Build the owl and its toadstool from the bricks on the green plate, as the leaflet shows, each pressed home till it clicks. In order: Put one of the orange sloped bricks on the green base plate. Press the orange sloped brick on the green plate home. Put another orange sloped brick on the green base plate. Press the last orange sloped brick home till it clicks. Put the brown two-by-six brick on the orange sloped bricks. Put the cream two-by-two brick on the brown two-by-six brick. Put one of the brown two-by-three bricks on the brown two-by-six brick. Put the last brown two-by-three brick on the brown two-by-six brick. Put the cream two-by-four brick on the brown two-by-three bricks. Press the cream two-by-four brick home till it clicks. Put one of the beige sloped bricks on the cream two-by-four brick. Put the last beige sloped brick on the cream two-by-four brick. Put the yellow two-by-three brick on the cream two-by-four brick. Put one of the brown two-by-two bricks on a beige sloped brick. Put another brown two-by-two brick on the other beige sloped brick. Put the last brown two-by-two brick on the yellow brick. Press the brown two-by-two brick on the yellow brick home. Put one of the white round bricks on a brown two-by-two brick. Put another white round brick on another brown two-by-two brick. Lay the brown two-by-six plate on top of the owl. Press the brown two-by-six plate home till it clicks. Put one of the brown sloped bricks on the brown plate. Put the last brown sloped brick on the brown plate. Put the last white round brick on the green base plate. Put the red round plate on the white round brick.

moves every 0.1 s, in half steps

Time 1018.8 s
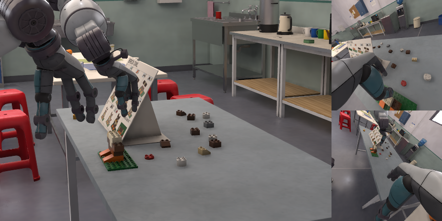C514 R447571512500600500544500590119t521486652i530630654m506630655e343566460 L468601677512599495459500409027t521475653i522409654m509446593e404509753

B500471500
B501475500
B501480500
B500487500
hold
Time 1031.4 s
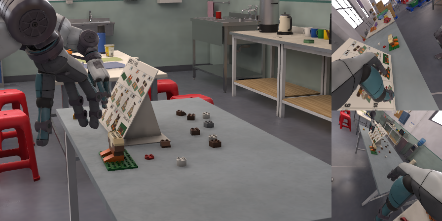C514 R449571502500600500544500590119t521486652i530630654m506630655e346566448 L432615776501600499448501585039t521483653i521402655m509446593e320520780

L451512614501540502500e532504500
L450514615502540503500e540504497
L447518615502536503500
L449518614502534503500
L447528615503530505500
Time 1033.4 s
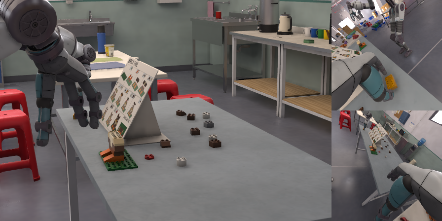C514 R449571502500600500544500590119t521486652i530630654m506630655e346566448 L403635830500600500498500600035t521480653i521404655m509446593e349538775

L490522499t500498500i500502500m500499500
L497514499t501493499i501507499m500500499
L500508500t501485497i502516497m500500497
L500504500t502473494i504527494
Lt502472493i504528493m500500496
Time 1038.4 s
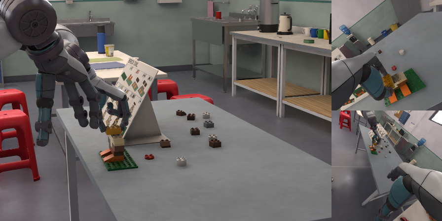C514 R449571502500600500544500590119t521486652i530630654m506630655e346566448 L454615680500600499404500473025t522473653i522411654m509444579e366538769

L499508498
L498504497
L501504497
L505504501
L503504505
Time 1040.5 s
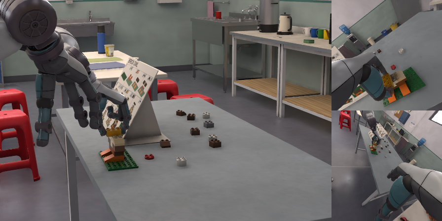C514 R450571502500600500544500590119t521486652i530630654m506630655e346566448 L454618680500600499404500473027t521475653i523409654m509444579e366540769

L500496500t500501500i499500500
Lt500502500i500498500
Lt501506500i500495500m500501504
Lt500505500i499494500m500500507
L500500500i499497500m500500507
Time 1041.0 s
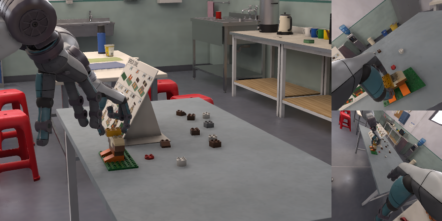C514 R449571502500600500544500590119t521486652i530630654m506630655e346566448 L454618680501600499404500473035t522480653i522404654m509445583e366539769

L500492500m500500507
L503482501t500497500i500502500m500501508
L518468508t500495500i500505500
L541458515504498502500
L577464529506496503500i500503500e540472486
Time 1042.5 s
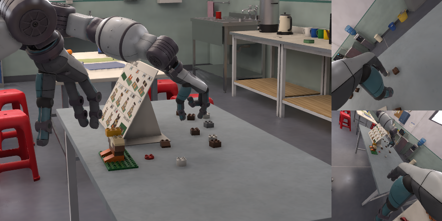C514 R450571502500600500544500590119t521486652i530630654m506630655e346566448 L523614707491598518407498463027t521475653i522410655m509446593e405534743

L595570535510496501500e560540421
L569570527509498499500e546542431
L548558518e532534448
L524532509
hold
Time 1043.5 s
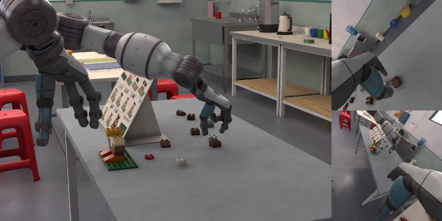C514 R450571502500600500544500590119t521486652i530630654m506630655e346566448 L540629713490597524408500461027t521475653i522409655m509446593e416542727

L504532491t500497500i500502500
L505538488
L506532490t500490498i501509498m500500497
L501522495t500499500i500502500m500499500
L499516498500498500500t500495499i500505499m500500499
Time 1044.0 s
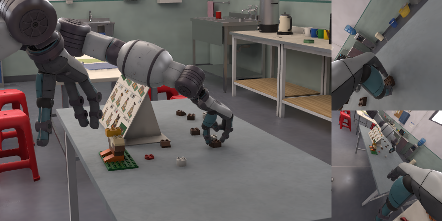C514 R450571502500600500544500590119t521486652i530630654m506630655e346566448 L541637711490597524408500461017t522468653i523415654m509446592e418547723

L498510501t500502501i500498501m500500501
L500506500t500498501i500502501
Lt500497501i500502501
Lt500495500i500505500
Lt500492498i501508498
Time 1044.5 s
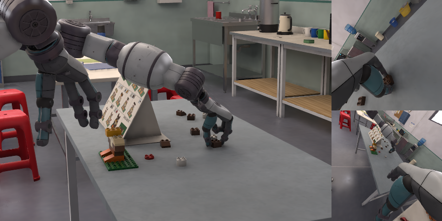C514 R449571502500600500544500590119t521486652i530630654m506630655e346566448 L541638711490597524408500460015t522466654i523416655m509446592e418548722

L500498500t501484495i503517495m500500497
L500488500t502478493i504522493m500501496
L497472499t502480494i503520494m500500496
L486454496t502479494m500500496e490468527
L465444492500502500500i503520494m500500496
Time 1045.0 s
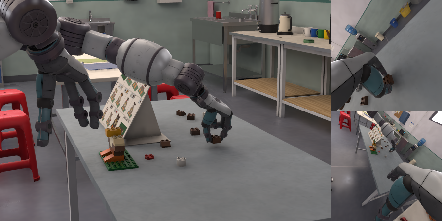C514 R450571502500600500544500590119t521486652i530630654m506630655e346566448 L540633711490597524408500461012t521464653i523418654m509446587e417545725

L433442484500504500500i503521494m500500496
L401450477500504500500t503478493i503522493m500500496e445464584
L382460472498504501500e438468583
L375466469499506503500t503479494i503521494m500500496e435474575
L373472466499506503500e436480565
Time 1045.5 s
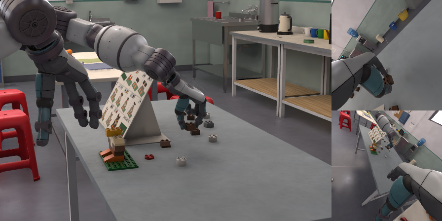C514 R449571502500600500544500590119t521486652i530630654m506630655e346566448 L514620704492597525406502465012t521464653i523418654m509446581e402536745

L373472466499504503500e439480559
L371472467499504505500t503481494i503520494m500498499e441482553
L370474468499506505500t503482495i503519495m500498499e442486548
L372472468i503518495e444486542
L372476468499504503500t502483495e448488538
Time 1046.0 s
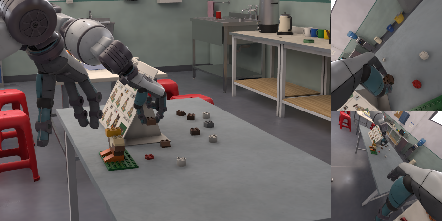C514 R449571502500600500544500590119t521486652i530630654m506630655e346566448 L481613695493597525405501470013t522464653i523418655m509444579e386532759

L378478470499504503500i503517495e452490533
L388484471500504504500t502484496e458496527
L412494477500504504500e469498518
L440508484
L468512493
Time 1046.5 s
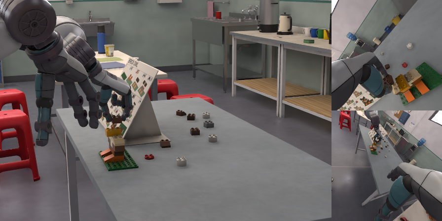C514 R449571502500600500544500590119t521486652i530630654m506630655e346566448 L455610689494597525404501473013t522464653i524418655m509444579e375531765

L491504496
hold
hold
L499508503502498499500
L498518504503494498500
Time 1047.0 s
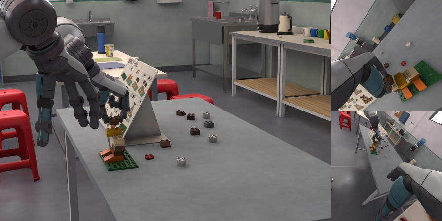C514 R449571502500600500544500590119t521486652i530630654m506630655e346566448 L454611688493596526404500473013t522464653i524418655m509444579e375532765

L498526501
L502526499
L502522499
L500516496
L499508494
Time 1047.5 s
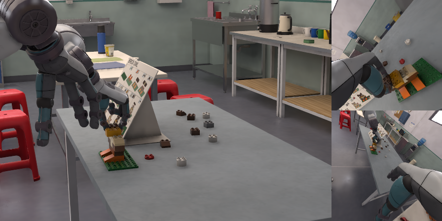C514 R450571502500600500544500590119t521486652i530630654m506630655e346566448 L454617688493596527404501470013t522464653i524418655m509444579e377536764

L500504496
L498502501t503483495
L499502505e497494502
L503502505e500494500
L507504500t503479494i502520494e505498497
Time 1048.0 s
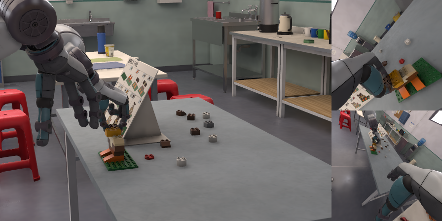C514 R449571502500600500544500590119t521486652i530630654m506630655e346566448 L454617688493596527404501470013t522465653i524418655m509444579e377535764

L503504498t504471490i504528490
L499506498t505470490i505529490
L497514499t505469490
L497522499
L497528499
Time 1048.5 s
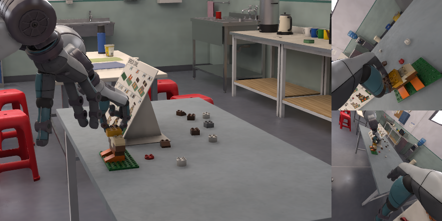C514 R449571502500600500544500590119t521486652i530630654m506630655e346566448 L454618688493596527405502470012t522463653i524418655m509444579e377536764

L497530499t503470489i504530489
L498530501
hold
hold
hold
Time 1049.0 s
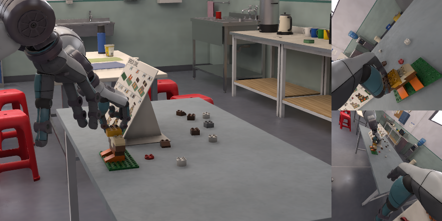C514 R449571502500600500544500590119t521486652i530630654m506630655e346566448 L454619688494596527405502470012t519463652i523418654m509444579e377537763

L498518504t504478494i504523493
L498512504t501492498i501508498
L499508503t500501500i500501500
L499504503i500499500
hold
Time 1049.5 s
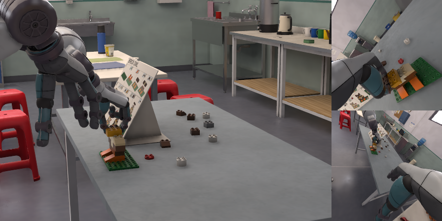C514 R450571502500600500544500590119t521486652i530630654m506630655e346566448 L454619688493596527405501470015t519465652i523416655m509444579e377537764

L498498501t500500499
Lt500502500i500498500
Lt501506500i499496499m500501504
Lt502507501i499495500m500502508
L500498500t502505501i500498500m500502509
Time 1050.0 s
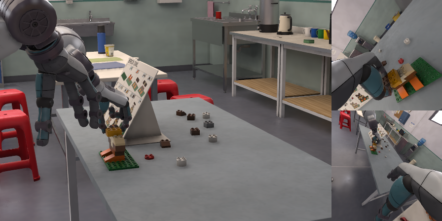C514 R450571502500600500544500590119t521486652i530630654m506630655e346566448 L454619688493596527404501470023t520471653i522411654m509446585e377537764

L500492500t501502501m500500508
L500484500500502500500t501502500i500499500m500499506e499484505
L508470502498512501500t501502500i500498500m500500503e490472511
L519456505497526502500m500500502e473464521
L535452512492546502500t500501500e449458532
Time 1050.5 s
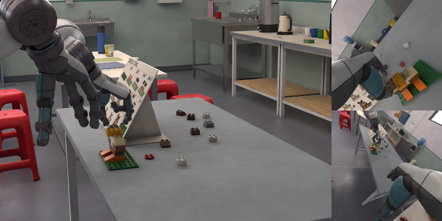C514 R450571502500600500544500590119t521486652i530630654m506630655e346566448 L457611689496596526401500484026t521474653i522409654m509446592e375531766

L547456517489566502500e433456537
L554462521487574501500e434456534
L554468521487574501500
L551476519488566503500
L547478517489558502500e496458500
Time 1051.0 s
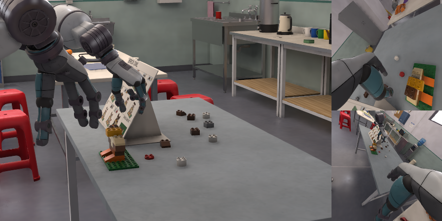C514 R449571502500600500544500590119t521486652i530630654m506630655e346566448 L470603693507598516411499545027t521474653i522409655m509446592e362521772

L544484516490552503500e510458497
L541486515493548504500e520470491
L540490516493544504500
L544484516493546504500e530514487
L544494516495548508500e539552484
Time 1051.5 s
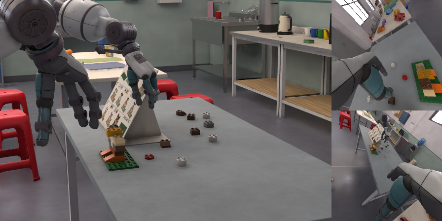C514 R449571502500600500544500590119t521486652i530630654m506630655e346566448 L481599697508599507438499579027t521474653i522409655m509446592e368516770

L550490517495552508500e549564476
L561486525495560508500e569566459
L570488533496568509500e598554438
L571496549497566511500e608534427
L565498566501560509500e605514422
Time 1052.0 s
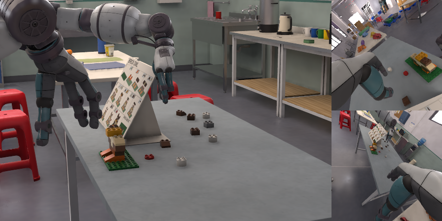C514 R450571502500600500544500590119t521486652i530630654m506630655e346566448 L498596706503600499490501599027t521474653i522409654m509446593e388530758

L546502587501550506500e588504429
L528500602503538505500e566496443
L511504605504528502500e546496457
L503504589505520501500e533494469
L500502560505510501500
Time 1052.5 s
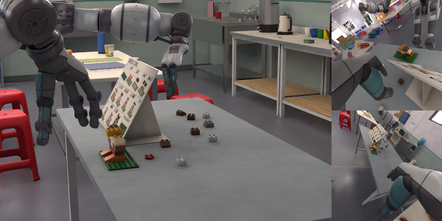C514 R449571502500600500544500590119t521486652i530630654m506630655e346566448 L503596730501600498519502598027t521474653i522409654m509446593e403531745

L500504528505504501500
L501498509
hold
hold
hold
hold
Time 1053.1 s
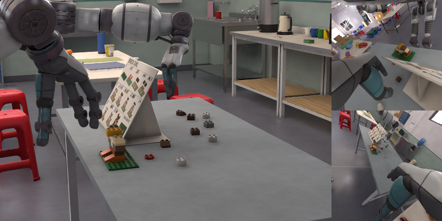C514 R449571502500600500544500590119t521486652i530630654m506630655e346566448 L503597732500600500520500598027t521474653i522409654m509446593e404531744

L499502503
hold
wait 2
B501501500
B503504500
B506509500
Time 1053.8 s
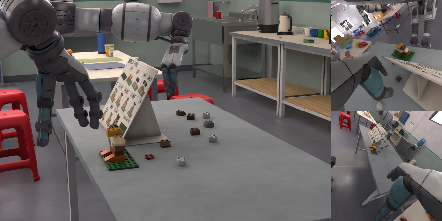C514 R450571502500600500544500590119t521486652i530630654m506630655e347566449 L503597732500600500520500598027t521474653i522409654m509446593e405531745

B510514500
B513518500
B516522500
B519526500
B521529500
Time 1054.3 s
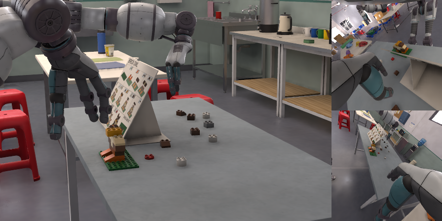C514 R454571514500600500544500590119t521486652i530630654m506630655e351566461 L507597744500600500520500598027t521474653i522409654m509446593e409531756

B523532500
B525534500
B527536500
B527537500
B528538500
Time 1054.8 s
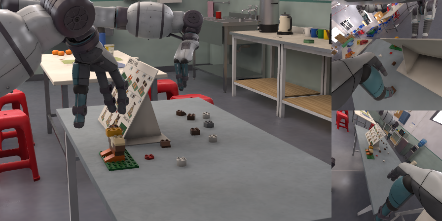C514 R462571535500600500544500590119t521486652i530630654m506630655e359566482 L515597766500600500520500598027t521474653i522409654m509446593e417531778

B528539500
B528538499
B527537499
B525535500
B524533500
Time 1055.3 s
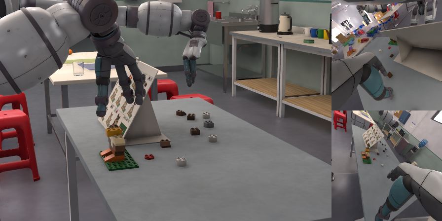C514 R471571559500600500544500590119t521486652i530630654m506630655e367566505 L524597789500600500520500598027t521474653i522409654m509446593e426531801

B522531500
B520528500
B517524500
B515520500
B512516500
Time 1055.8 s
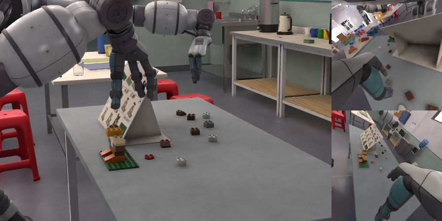C514 R477571575500600500544500590119t521486652i530630654m506630655e373566521 L530597805500600500520500598027t521474653i522409654m509446593e432531817

B508511500
B505506500
hold
hold
hold
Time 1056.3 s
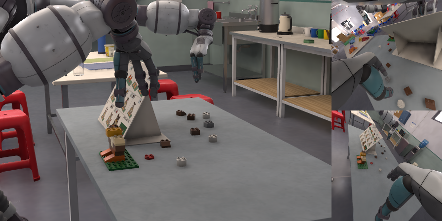C514 R478571578500600500544500590119t521486652i530630654m506630655e375566525 L532597809500600500520500598027t521474653i522409654m509446593e433531820

hold
hold
hold
Le500490500
Le503478501
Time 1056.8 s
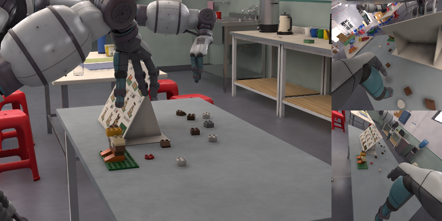C514 R478571579500600500544500590119t521486652i530630654m506630655e375566525 L532597809500600500520500598027t521474653i522409654m509446593e433530821

Le504470500
Le505470497
Le505470497
Le505470497
Le507472496
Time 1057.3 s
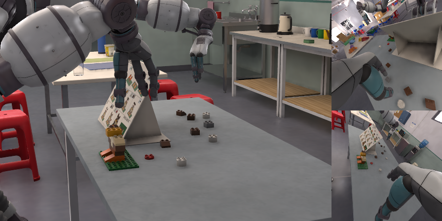C514 R478571578500600500544500590119t521486652i530630654m506630655e375566525 L532597808500600500520500598027t521474653i522409654m509446593e435522820

Le506474494
hold
hold
hold
hold
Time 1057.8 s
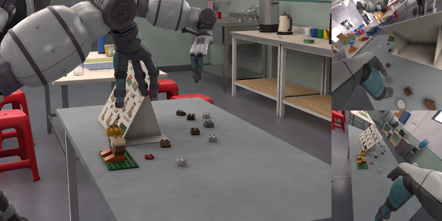C514 R478571578500600500544500590119t521486652i530630654m506630655e375566525 L532597808500600500520500598027t521474653i522409654m509446593e435519819

hold
L497524502
L496554505
L493584509500498500500e504542495
L493594511e505546492
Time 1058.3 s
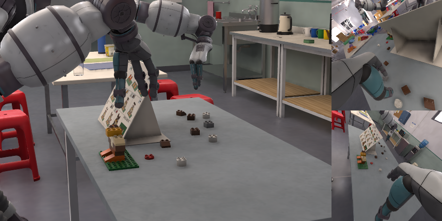C514 R478571578500600500544500590119t521486652i530630654m506630655e375566525 L531604809500600500519500598027t521474653i522409654m509446593e436525818

L490598511e505552488
L492590510500498500500e507552484
L494574506
L495556503
L497530502
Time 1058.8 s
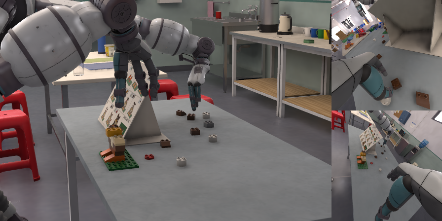C514 R478571578500600500544500590119t521486652i530630654m506630655e375566525 L529628811499600499518501598027t521474653i522409654m509446593e438537815

hold
hold
hold
hold
hold
L502500499
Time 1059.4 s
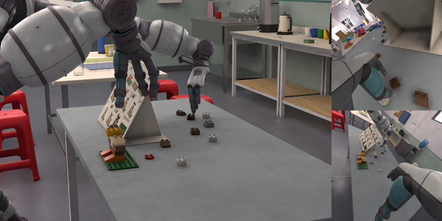C514 R478571578500600500544500590119t521486652i530630654m506630655e375566525 L529630812500600500518500598027t521474653i522409654m509446593e438538815

hold
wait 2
L491514501
L483528503t500498500i500501500
L481532507t500499500i499500500
L485526506t500492499i500507499m500500499
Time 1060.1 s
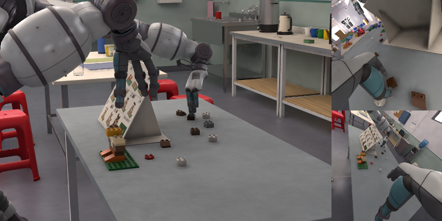C514 R478571578500600500544500590119t521486652i530630654m506630655e375566525 L526634812500600500518500598026t522473653i522410654m509446593e436540816

L490520503t500499500i500501500m500500501
L496516500t500498500i500503500
Lt500498501i500502501
L502504499502500499500i500503500
Lt500496500i501505500
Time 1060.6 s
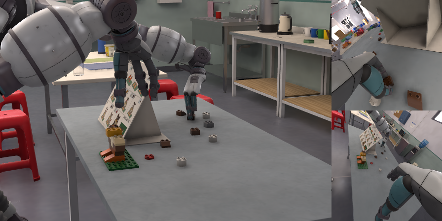C514 R478571578500600500544500590119t521486652i530630654m506630655e375566525 L525638812500600500518500598018t522469653i522414655m509446593e435542816

Lt500495500i501505500
hold
L500498500t501492498i501508498m500500498
L500488500t502481494i503518494m500501496
L499472498500498500500t502476492i504523492
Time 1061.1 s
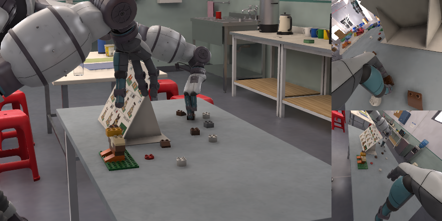C514 R478571578500600500544500590119t521486652i530630654m506630655e375566525 L525637812500600500518500598013t522465653i523418654m509446591e435541817

L499448494500496500500t502478493i503521493m500500496
L499430487500492500500t502477493i503523493m500500496e476450535
L499412466500480500500t502476492i503524492m500500496e463434547
L499402443497466499500m500500496e447428556
L497406420497456499500t503477493i504523493m500500496e443430557
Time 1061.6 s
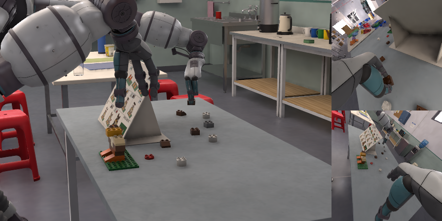C514 R478571578500600500544500590119t521486652i530630654m506630655e375566525 L525617805500600501503499600011t521464653i523419654m509446585e426527828

L494418406497450499500t503478493i504522493m500500496e445434549
L494430395497446499500e451436538
L496432391497444499500t503479493i502521493m500499497e461430525
L493446386497446499500t503480494e475428512
L493446381499450498500m500498498e487416498
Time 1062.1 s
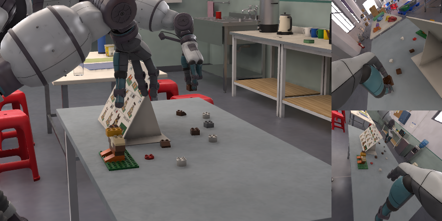C514 R478571578500600500544500590119t521486652i530630654m506630655e375566525 L524599778500600501456499590012t521464653i523419654m509445580e416508836

L489450379499456498500t503479494e503408482
L487450375498460497500e519392461
L480456375497468499500e522414459
L473458372497476499500e523444464
L464470372498484501500e526476473
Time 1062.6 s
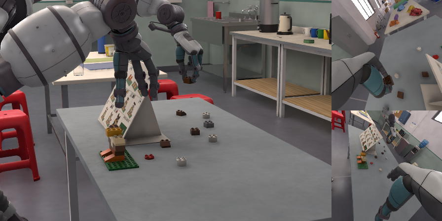C514 R478571578500600500544500590119t521486652i530630654m506630655e375566525 L519586745500600501429500571013t522464653i523419654m509444579e420485827

Re500504500 L455478376500488500500e525498479
Re498502501 L444488382499486498500e524516486
L433500386497482499500e526522485
L423516392498476501500e532552488
L420524399500468500500e542562480
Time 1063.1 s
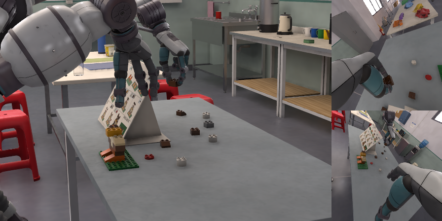C514 R478571578500600500544500590119t521486652i530630654m506630655e375566525 L503585714499600501419499559013t522464653i523419654m509444579e428489822

L417534407499460498500e551558465
L416536412499456498500e560550448
L414538413499452498500e571550428
L412544417500450500500e581554406
L411550420500448500500e586560387
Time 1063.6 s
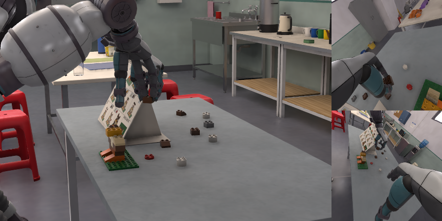C514 R478571578500600500544500590119t521486652i530630654m506630655e375566525 L481594691500600500402500522013t522464653i523419654m509444579e444504807

L413552423500446500500e585568369
L419550429500448500500e574572361
L425552440503452501500e560578365
L443546455503462501500e540562391
L461540469503474501500e526532418
